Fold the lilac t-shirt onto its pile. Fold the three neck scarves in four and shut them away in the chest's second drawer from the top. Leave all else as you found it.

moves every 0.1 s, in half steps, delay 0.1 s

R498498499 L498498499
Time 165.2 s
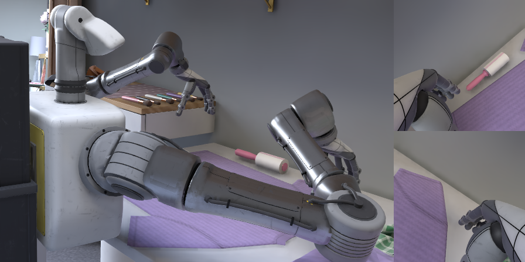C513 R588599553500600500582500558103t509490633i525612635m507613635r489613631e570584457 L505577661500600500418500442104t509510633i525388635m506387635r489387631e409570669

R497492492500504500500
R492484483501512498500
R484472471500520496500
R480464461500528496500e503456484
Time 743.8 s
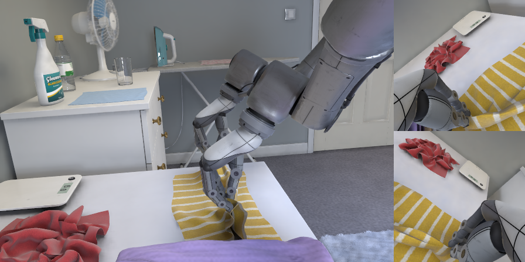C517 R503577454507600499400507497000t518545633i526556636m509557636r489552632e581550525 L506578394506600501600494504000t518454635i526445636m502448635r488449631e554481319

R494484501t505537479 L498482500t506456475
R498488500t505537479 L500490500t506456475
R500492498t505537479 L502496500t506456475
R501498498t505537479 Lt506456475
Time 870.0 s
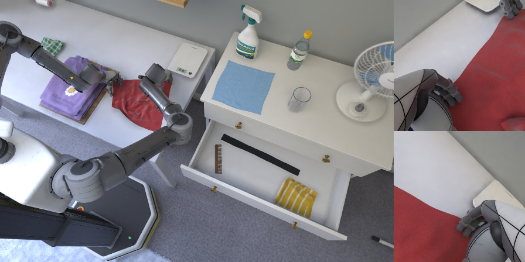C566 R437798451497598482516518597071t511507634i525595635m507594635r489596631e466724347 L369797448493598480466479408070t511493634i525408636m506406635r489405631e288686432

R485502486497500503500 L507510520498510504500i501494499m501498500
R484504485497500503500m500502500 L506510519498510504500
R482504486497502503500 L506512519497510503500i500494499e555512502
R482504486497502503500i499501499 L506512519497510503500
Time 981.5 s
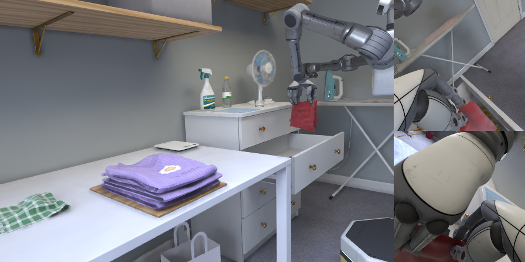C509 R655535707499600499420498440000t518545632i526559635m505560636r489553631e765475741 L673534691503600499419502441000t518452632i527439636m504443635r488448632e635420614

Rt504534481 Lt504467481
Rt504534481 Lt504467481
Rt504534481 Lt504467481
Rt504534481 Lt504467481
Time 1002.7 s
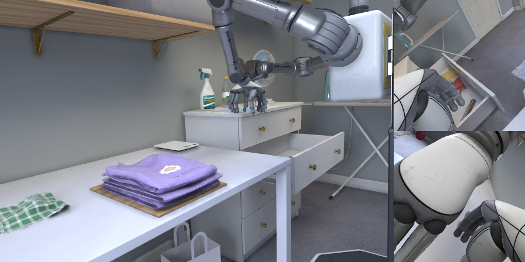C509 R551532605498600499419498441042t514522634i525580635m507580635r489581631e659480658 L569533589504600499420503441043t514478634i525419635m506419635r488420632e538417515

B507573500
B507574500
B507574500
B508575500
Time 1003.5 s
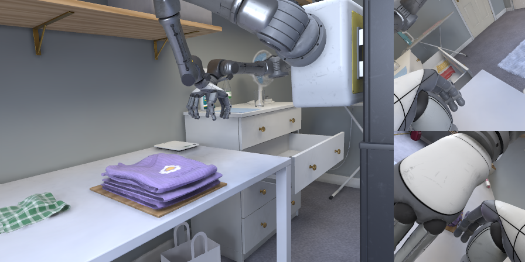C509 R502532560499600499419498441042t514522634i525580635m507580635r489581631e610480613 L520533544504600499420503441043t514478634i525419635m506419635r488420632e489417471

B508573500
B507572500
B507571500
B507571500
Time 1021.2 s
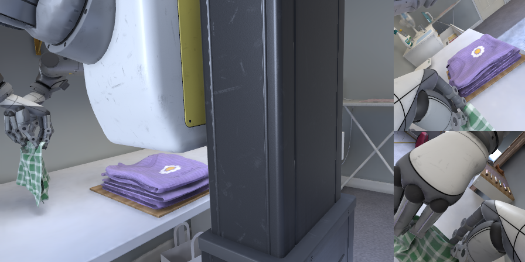C509 R370535463499600499433498426000t518547633i526559636m504556634r489551632e472482496 L388535446501600501433502426000t519450631i527439636m506440636r488446631e372425365

Rt505535479 Lt504469481
Rt505535479 Lt504469481
R506498497500502500500t505535479 L506498497500502500500t504469481
R513496494500504500500t505535479 L513496494500504500500t504469481e498508503
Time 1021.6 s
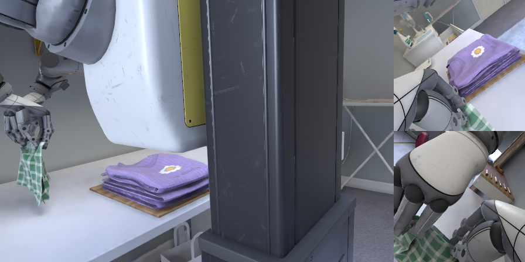C509 R370535463499600499433498426000t518547633i526559636m504556634r489551632e472482496 L388535446501600501433502426000t519450631i527439636m506440636r488446631e372425365

R521494492500506500500t505535479 L521496492500506500500t504469481e496510500
R527494493500508500500t505535479 L527496490500508500500t504469481e496508502
R530494492500508500500t505535479 L529494489498508499500t504469481
R528496491500508500500t505535479 L530494488498508499500t504469481
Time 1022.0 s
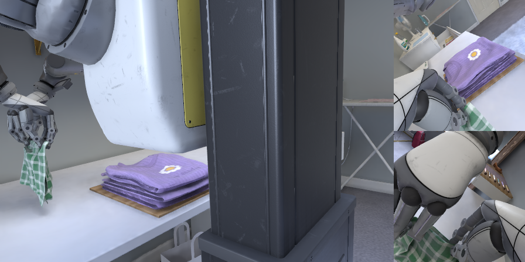C509 R374534462499600499430498429000t518547633i526559636m504556634r489551632e476482499 L392534445501600501430502429000t519450631i527439636m506440636r488446631e372425364

R528496491500508500500t505535479 L530496488499508497500t504469481
R528496491500508500500t505535479 L529496489499510497500t504469481
R529496489500508500500t505535479 L530496488498510499500t504469481
R528494491500510500500t505535479 L532494489498508499500t504469481
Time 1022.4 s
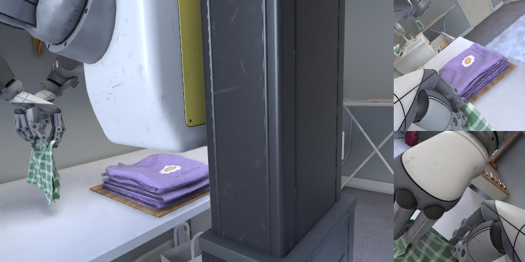C509 R380533461498600499425498433000t518547633i526559636m504556634r489551632e483481503 L399533443503600500425502434000t519450631i527439636m506440636r488446631e372424365

R528494491500510500500t504535479e519492511 L530494488499508497500t504469481
R528494491500508500500t504535479 L530494488499508497500t504469481
R523494493500506500500t504535479 L525496489498508499500t504469481
R515496495500506500500t504535479 L518498492t504468481
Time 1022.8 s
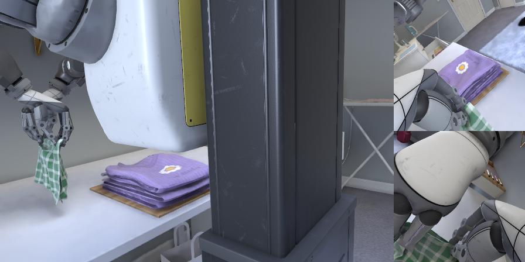C509 R386533459498600499421498439000t518547633i526559636m504556634r489551632e488480506 L405532441504600499421502439000t519450631i527439636m506440636r488446631e373423366

R509498496t504535479 L510498494500502500500t504468481
Rt504535479 L505498496t504468481
Rt504535479 Lt504468481r500501500
Rt504535479 Lt504468481
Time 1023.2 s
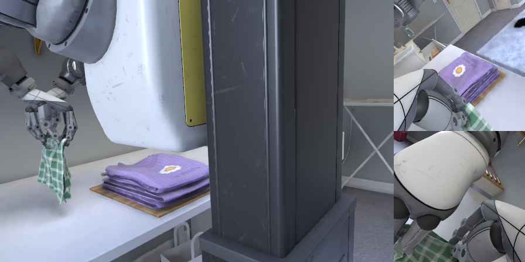C509 R389532458498600499419498441000t518547633i526559636m504556634r489551632e491480507 L408532440503600499419502441000t519450631i527439636m506440636r488446631e374422367

Rt504535479 Lt504468481
Rt504535479 Lt504468481
Rt504535479 Lt504468481
Rt504535479 L502498497t504468481
R498488499t504535479e495494497 L502488497t504468481e499496506
R498472499t504535479e495478497 L502472497t504468481e499480506
R500456500t504535479e495462497 L502458497t504468481e500466507
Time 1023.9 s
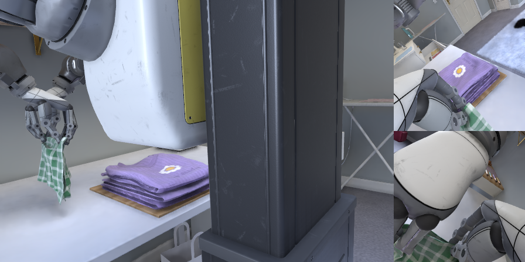C509 R388531458498600499419498441000t518547633i526559636m504556634r489551632e490479507 L408530440504600498420502441000t519450631i527439636m506440636r488447631e374421366

R501448498t504535479e497454498 L502448497t504468481e501458505
R500444500t504535479e494452499 L502444497t504468481e504452505
R498450499t504535479e495456497 L502450497t504468481e501458505
R498454499t504535479e495460497 L502456497t504468481e499464506
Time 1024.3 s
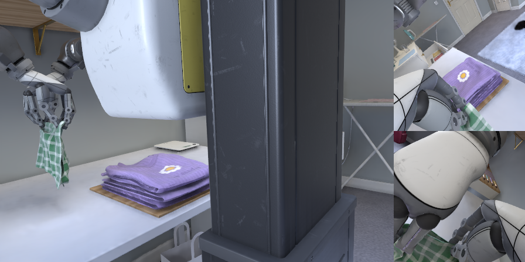C509 R389519458498600499419498441000t518547633i526559636m504556634r489551632e491469507 L408519440503600499419502441000t519450631i527439636m506440636r488447631e375411366

R498464499t504535479e495464497 L499466497t504468481e497470510
R498480499t504535479e495478497 L500480496t504468481e497484510
Rt504535479 Lt504468481e498498508
Rt504535479 Lt504468481
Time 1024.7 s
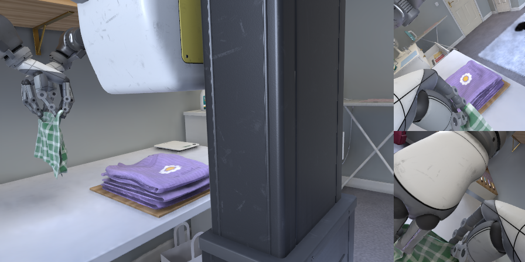C509 R389513458498600499419498441000t518547633i526559636m504556634r489551632e491461507 L408513440503600499419502441000t519450631i527439636m506440636r488447631e374403367

Rt504535479 Lt504468481
Rt504535479 Lt504468481
Rt504535479 L502498497t504468481
Rt504535479 Lt504468481 B499499500
Rt504535479 Lt504468481 B499496500
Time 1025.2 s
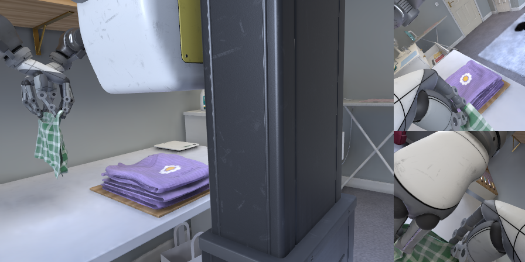C509 R389514458498600499419498441000t518547633i526559636m504556634r489551632e491461507 L408514440503600499419502441000t519450631i527439636m506440636r488447631e374403367

Rt504535479 Lt504468481 B498492500
Rt504535479 Lt504468481 B497486500
Rt504535479 Lt504468481 B497480501
Rt504535479 Lt504468481 B496475501
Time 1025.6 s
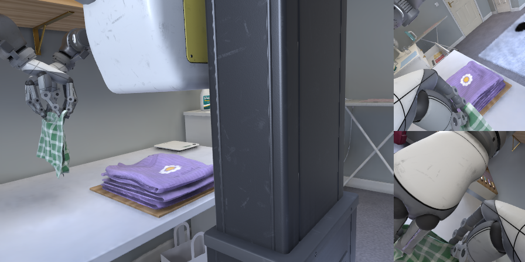C509 R391514461499600499419498441000t518547633i526559636m504556634r489551632e494461509 L410514443504600499419502441000t519450631i527439636m506440636r488447631e377403369

Rt504535479 Lt504468481 B494470500
Rt504535479 Lt504468481 B493465500
Rt504535479 Lt504468481 B492461500
Rt504535479 Lt504468481 B490456501
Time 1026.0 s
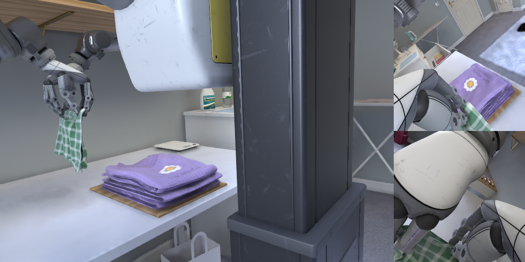C509 R400514470499600499419498441000t518547633i526559636m504556634r489551632e503461518 L419514452504600498419502441000t519450631i527439636m506440636r488447631e386403377

Rt504535479 Lt504468481 B489452501
Rt504535479 Lt504468481 B489448500
Rt504535479 Lt504468481 B490445499
Rt504535479 Lt504468481 B492442499
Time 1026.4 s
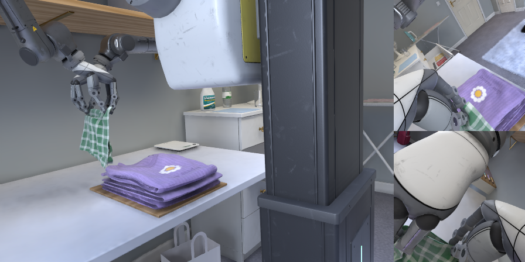C509 R415514484499600498419498441000t518547633i526559636m504556634r489551632e522460532 L434514466504600498420502441000t519450631i527439636m506440636r488447631e403401388

Rt504535479 Lt504468481 B493439499
Rt504535479 L512500491500500500500t504468481 B493437498
R506500494t504535479 Lt504468481 B493434499
Rt504535479 Lt504468481 B493432500
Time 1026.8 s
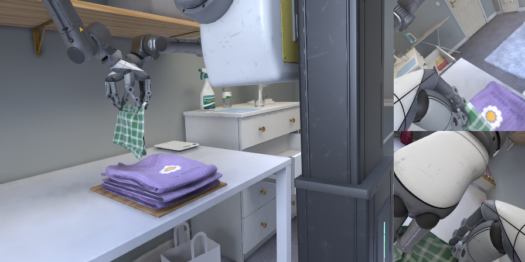C509 R439513500498600499419498441000t518547633i526559636m504556634r489551632e545460549 L458513482504600499419502441000t519450631i527439636m506440636r488447631e425400403

Rt504535479 Lt504468481 B492430500
Rt504535479 Lt504468481 B491428499
Rt504535479 Lt504468481 B490428500
Rt504535479 Lt504468481 B489428500
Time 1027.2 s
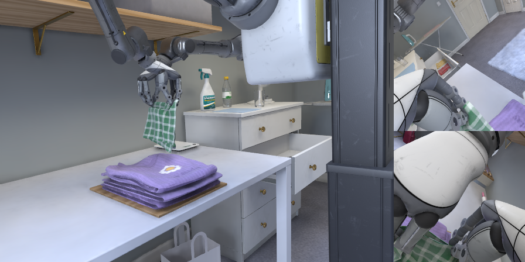C509 R462513520498600499419498441000t518547633i526559636m504556634r489551632e568460570 L481513502504600499419503441000t519450631i527439636m506440636r488447631e448400424

Rt504535479 Lt504468481 B489428500
R504502489t504535479 Lt504468481 B489428500
R503502490501496498500t504535479 Lt504468481 B489429500
R503502490t504535479 Lt504468481 B489430499
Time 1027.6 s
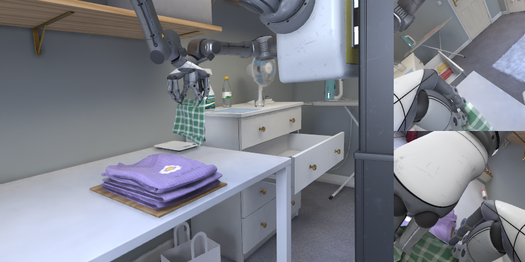C509 R487513541498600499419498441000t518547633i526559636m504556634r489551632e593460591 L506513523504600499419502441000t519450631i527439636m506440636r488447631e473400444

Rt504535479 Lt504468481 B490431499
Rt504535479 Lt504468481 B490433500
Rt504535479 Lt504468481 B490436500
Rt504535479 Lt504468481 B491439500
